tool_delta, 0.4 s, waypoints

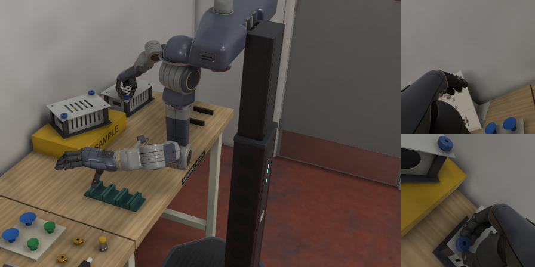R -266 1055 1939, 0 100 0, -97 0 23, 13, tips 8 35 123, 24 65 126, 6 60 124, -10 42 56, -22 42 51. L -321 932 1234, -64 77 4, 77 64 -4, 96, tips 15 12 123, 21 -106 124, 4 -106 125, -13 -107 122, -28 -104 102. Base. Camera 2009, 2 54 84, 100 -4 0

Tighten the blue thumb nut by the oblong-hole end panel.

R503499486500500490518t503488501i500509499m500511500r500499504l500500502 L500500500 B500500500
